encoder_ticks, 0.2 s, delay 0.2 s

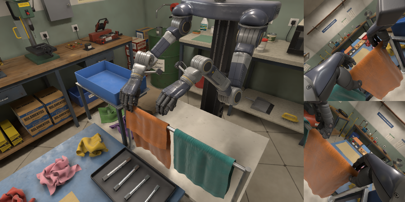R joints 13 57 -49 74 26 -65 21, 667 -32 332, 21 7 -98, 92 31 22, 18, tips 16 30 125, 21 64 126, 4 61 126, -13 57 122, -27 55 109. L joints 9 37 -20 99 10 -78 6, 607 119 367, 31 -7 -95, -93 19 -32, 54, tips 15 -12 125, 21 -81 126, 4 -81 125, -13 -82 121, -28 -84 109. Torso joints 721. Base. Camera 1056 517 845, -55 -59 -58, -71 71 -5
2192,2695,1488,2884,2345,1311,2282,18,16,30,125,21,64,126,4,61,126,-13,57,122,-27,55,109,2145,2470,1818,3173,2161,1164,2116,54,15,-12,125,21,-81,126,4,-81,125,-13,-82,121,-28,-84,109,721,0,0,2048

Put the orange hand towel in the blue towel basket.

2192,2694,1487,2887,2345,1310,2283,3,16,44,121,20,53,123,4,55,124,-12,53,121,-27,56,109,2133,2544,1827,3077,2181,1147,2112,54,15,-12,125,21,-82,125,4,-82,125,-13,-82,121,-28,-84,109,721,0,0,2048
